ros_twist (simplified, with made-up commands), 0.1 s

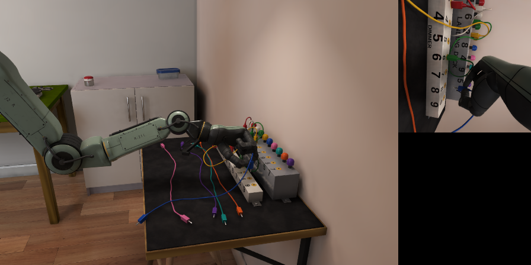R 813 -115 90, 44 -74 -51, 89 43 14, 0, tips 21 43 128, 24 68 131, 8 54 76, -14 52 67. Base. Camera 443 -872 529, 24 90 -38, 97 -25 0

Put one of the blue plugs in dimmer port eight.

twist: {linear: {x: 0.003, y: 0.000, z: -0.050}, angular: {x: 0.00, y: 0.00, z: 0.00}}
gripper: {position: 0.001}
thumb: {thumb_x: -0.010, thumb_y: -0.035, thumb_z: 0.030}
index: {index_x: -0.010, index_y: 0.030, index_z: 0.030}
middle: {middle_x: 0.000, middle_y: 0.005, middle_z: -0.014}
ring: {ring_x: 0.000, ring_y: 0.000, ring_z: 0.000}
cmd_vel: {linear: {x: 0.000, y: 0.000}, angular: {z: 0.00}}
